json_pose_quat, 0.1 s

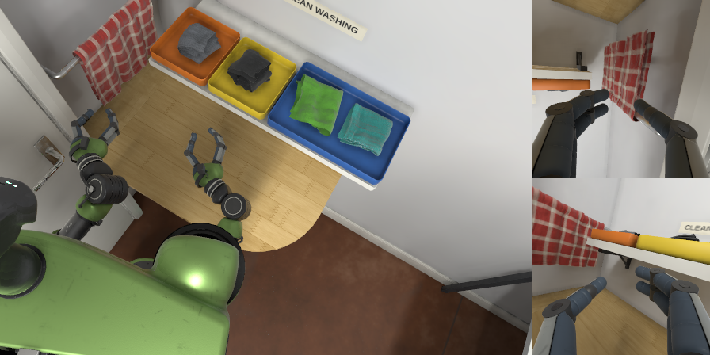R 503 -124 286, 94 30 17, 23 -91 34, 40, tips 0 -29 146, 12 28 147, -12 28 147. L 481 156 342, 98 10 -14, -10 99 0, 34, tips 0 26 146, 12 -25 146, -12 -25 147. Base. Camera 7 -268 1284, 37 -5 -93, 14 -98 11
{"right": {"position": [0.503, -0.124, 0.286], "rotation": [0.015, 0.609, 0.209, 0.765], "gripper": 0.040, "thumb": [0.000, -0.029, 0.146], "index": [0.012, 0.028, 0.147], "middle": [-0.012, 0.028, 0.147]}, "left": {"position": [0.481, 0.156, 0.342], "rotation": [0.653, -0.039, 0.756, 0.034], "gripper": 0.034, "thumb": [0.000, 0.026, 0.146], "index": [0.012, -0.025, 0.146], "middle": [-0.012, -0.025, 0.147]}, "base": [0.000, 0.000, 0.000]}

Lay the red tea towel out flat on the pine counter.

{"right": {"position": [0.504, -0.124, 0.257], "gripper": 0.039}, "left": {"position": [0.481, 0.156, 0.313]}, "base": [0.000, 0.000, 0.001]}
